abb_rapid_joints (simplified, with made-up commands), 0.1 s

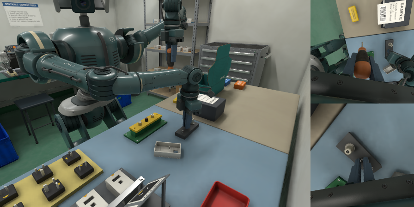R joints 80 -12 -85 53 -102 90 5, 487 118 34, -1 -1 -100, 87 -49 0, 8. L joints 137 57 -107 123 -57 96 134, 326 219 265, 0 -1 -100, 94 -34 0, 29. Torso joints 345. Base. Camera 775 -405 413, -59 68 -43, 76 65 -1
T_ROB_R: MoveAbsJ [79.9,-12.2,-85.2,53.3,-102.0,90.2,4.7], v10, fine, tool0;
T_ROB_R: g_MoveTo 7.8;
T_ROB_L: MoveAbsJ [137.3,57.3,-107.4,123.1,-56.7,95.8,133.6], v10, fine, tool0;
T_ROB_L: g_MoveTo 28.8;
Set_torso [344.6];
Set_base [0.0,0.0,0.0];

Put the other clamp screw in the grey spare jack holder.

T_ROB_R: MoveAbsJ [79.6,-12.3,-85.4,53.2,-102.1,90.0,4.7], v20, fine, tool0;
T_ROB_R: g_MoveTo 0.0;
T_ROB_L: g_MoveTo 0.0;
Set_base [-0.2,-0.1,0.0];
